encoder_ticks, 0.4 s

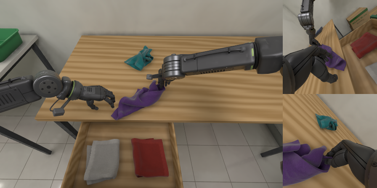R joints 103 31 -121 107 55 -59 92, 541 -92 862, -5 0 -100, 100 0 -5, 0, tips 12 31 105, 19 44 106, 3 41 107, -11 38 102, -23 40 92. L joints 75 71 -88 126 100 -40 -31, 404 146 886, 5 -16 -99, -26 95 -16, 50, tips 9 -7 103, 21 -70 107, 2 -70 106, -10 -70 102, -24 -72 92. Torso joints 659. Base. Head 0 52. Camera 129 1 1322, 61 0 -79, 0 -100 0
3223,2402,676,3271,2678,1375,3091,0,12,31,105,19,44,106,3,41,107,-11,38,102,-23,40,92,2899,2854,1047,3479,3189,1592,1698,50,9,-7,103,21,-70,107,2,-70,106,-10,-70,102,-24,-72,92,659,0,0,2048,2049,2640

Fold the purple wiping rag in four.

3244,2414,688,3306,2662,1349,3108,0,19,73,77,14,17,91,5,26,97,-11,38,102,-23,40,92,2911,2907,1058,3521,3166,1599,1765,51,11,-7,104,19,-71,106,3,-71,106,-10,-71,102,-23,-73,92,659,0,0,2048,2050,2641
